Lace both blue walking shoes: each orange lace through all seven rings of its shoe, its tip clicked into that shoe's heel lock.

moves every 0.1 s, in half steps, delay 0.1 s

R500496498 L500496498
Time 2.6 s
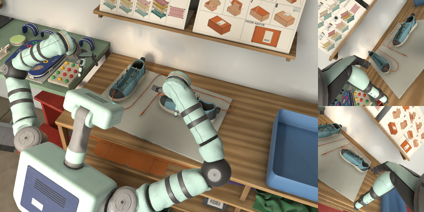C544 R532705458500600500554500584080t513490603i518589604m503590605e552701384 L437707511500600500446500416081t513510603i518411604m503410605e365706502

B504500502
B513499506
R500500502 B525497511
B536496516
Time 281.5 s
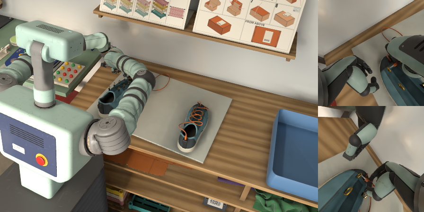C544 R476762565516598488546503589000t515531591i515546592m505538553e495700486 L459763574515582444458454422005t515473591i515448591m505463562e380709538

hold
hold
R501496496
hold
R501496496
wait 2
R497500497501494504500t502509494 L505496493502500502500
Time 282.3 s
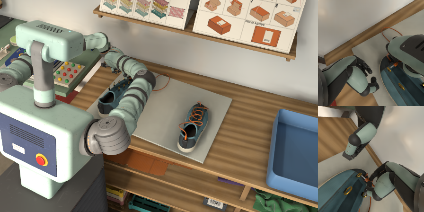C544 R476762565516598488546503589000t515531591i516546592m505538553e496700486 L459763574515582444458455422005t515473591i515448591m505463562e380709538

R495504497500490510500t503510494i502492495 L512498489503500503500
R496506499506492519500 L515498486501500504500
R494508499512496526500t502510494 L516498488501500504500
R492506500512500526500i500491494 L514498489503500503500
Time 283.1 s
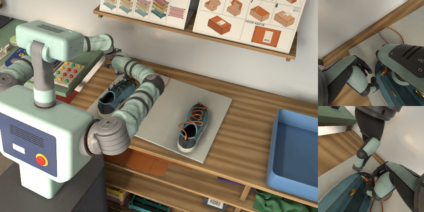C544 R473765566494600498541504591000t516532590i516546592m505538553e504703482 L464763572511584446459455421005t515473591i515448591m505463562e385708537

hold
hold
R500496498
hold
hold
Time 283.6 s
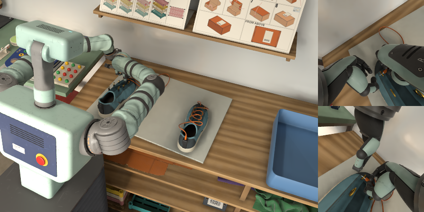C544 R473765566493600498540504591000t516532590i516546592m505538553e504703482 L464763572511584446459455421005t515473591i515448591m505463562e385708537

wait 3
R497498497502502502500 L501498494
R496500499503502505500 L502502489
R496500499504502509500 L503506487500498500500
R494498499507502513500 L506506488
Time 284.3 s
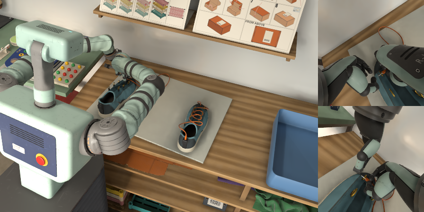C544 R472765566491600499541504591000t516532590i516546592m505538553e504703482 L464764571511584446459455421005t515473591i515448591m505463562e385708537

R492498500507500515500 L504504489
R494500499507500511500 L502502491
R498498500503500505500
R498496498
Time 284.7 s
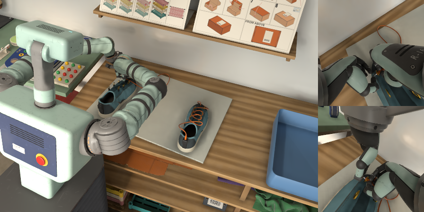C544 R470766567483598504541503591000t516532590i516546592m505538553e507705481 L465766569512584446460454420005t515473591i515448591m505463562e385709537

L499496496
hold
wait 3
Lt500497500i500502501
Lt500495500i500504501
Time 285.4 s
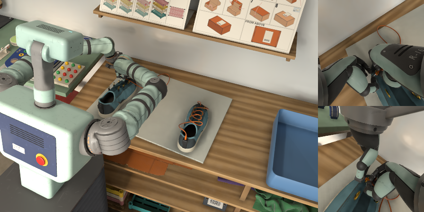C544 R470766567482598504541504591000t516532590i516546592m505538553e507705481 L465766569512583446460454420005t515473591i515448591m505463562e385709537

Li501505500
Lt500496500i501506500
Lt500497500i501505500
Lt500497500i500505500
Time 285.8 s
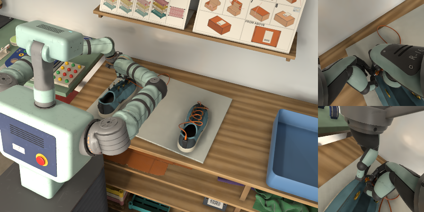C544 R470766567482598504541504591000t516532590i516546592m505538553e507705481 L465766569512583446460454420000t515468591i516454592m505463562e385709537

Lt500497500i500503499
Lt500500499
Lt500497497i501504497m500500498
Lt500496497i501505497m500500497
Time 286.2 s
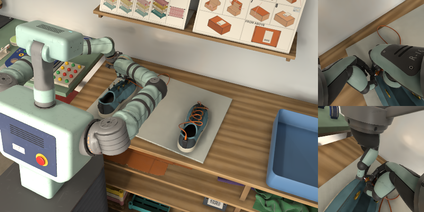C544 R470766567482598504541504591000t516532590i516546592m505538553e507705481 L465766569512583446460454420000t515467591i516456592m505463562e385709537

Lt500494497i501506496
Lt501494497i501507496m500500497
Lt501496498i501505497
Lt501497498i501504498m500500497
hold
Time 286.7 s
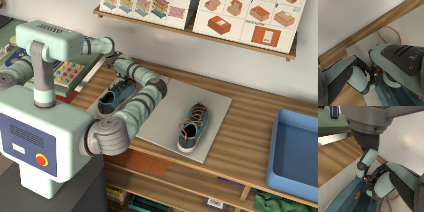C544 R470766567482598504541504591000t516532590i516546592m505538553e507705481 L465766569512583446460454420000t515467590i516456592m505463558e385709537

Rt501509495 Lt500495498i501505497m500500497
Lt500493496i501507495
Rt500506497i501494496 Lm500500498
Rt500501499i500499499 Lt501493496m500499498
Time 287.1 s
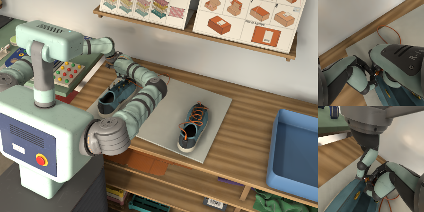C544 R470766567482598505541504591000t516532590i516546592m505538553e507705481 L465766569512583446460454420000t515467590i516456592m505463555e385709537

Rt500499500i500501500
Rt500499500i500502500
Rt500498500i500503500
Rt500497500i500503500
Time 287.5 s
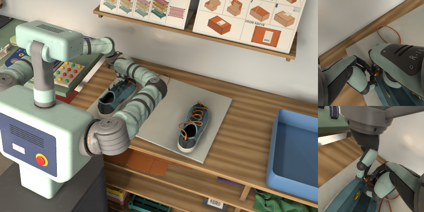C544 R470766567482598505541504591000t516530591i516547592m505538553e507705481 L465766569512583446460454420000t515467590i517456592m505462553e385709537

Rt500495500i499504500
hold
Rt500498500i500503500m500499502
Rt500501500i500502500m500499505
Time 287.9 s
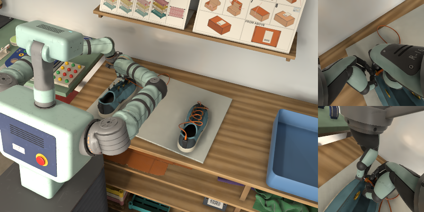C544 R470766567482598505541504591006t516526590i515551592m505538553e507705481 L465766569512583446460454420000t515467590i517456592m505462553e385709537

Rt499501500i500501500m500498506
Rm500499506
Rm500500505
L498498498
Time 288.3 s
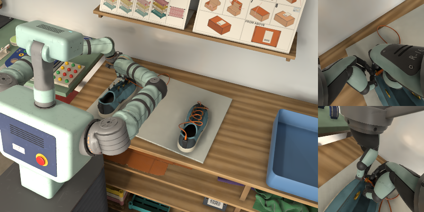C544 R470766567482598504541504591005t515526590i515553592m505536560e507705481 L465766569512583446460454420000t515467590i517456592m505462553e385709537

R502496498 L494498499
R503496495 L492496500
R503496495 L490496502498500502500
R505496495 L488496503497500503500
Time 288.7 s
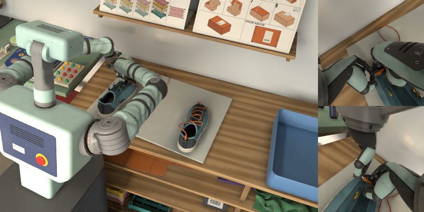C544 R471766567482598505541504591005t515526590i515553592m505537562e507705481 L464766570512583446460454420000t515467590i517456592m505462553e384709537

R507492494 L486496503497500503500
R508488492 L486496503497500503500
R510486492 L488496503494500501500
R512486491 L492498502494500501500
